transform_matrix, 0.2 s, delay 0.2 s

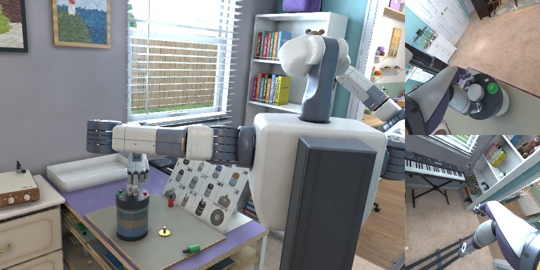R 606 -179 490, 0 0 -100, 100 0 0, 96, tips 15 -12 123, 21 106 124, 4 106 125, -13 107 122, -28 104 102. L 326 529 194, 0 0 -100, 97 23 0, 53, tips 15 -13 124, 24 -81 125, 6 -80 126, -10 -41 62, -21 -39 57. Camera -760 261 710, 97 2 -26, 4 -100 7
right matrix: 0.000 1.000 0.000 0.606 1.000 0.000 0.000 -0.179 0.000 0.000 -1.000 0.490; gripper: 0.096; thumb: 0.015 -0.012 0.123; index: 0.021 0.106 0.124; middle: 0.004 0.106 0.125; ring: -0.013 0.107 0.122; little: -0.028 0.104 0.102
left matrix: -0.226 0.974 0.002 0.326 0.974 0.226 0.002 0.529 0.001 0.002 -1.000 0.194; gripper: 0.053; thumb: 0.015 -0.013 0.124; index: 0.024 -0.081 0.125; middle: 0.006 -0.080 0.126; ring: -0.010 -0.041 0.062; little: -0.021 -0.039 0.057

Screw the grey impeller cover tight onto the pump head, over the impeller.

right matrix: 0.001 1.000 0.000 0.606 1.000 -0.001 0.000 -0.179 0.000 0.000 -1.000 0.490
left matrix: -0.742 0.670 0.000 0.326 0.670 0.742 0.004 0.530 0.003 0.003 -1.000 0.197; ring: -0.010 -0.040 0.065; little: -0.021 -0.039 0.058
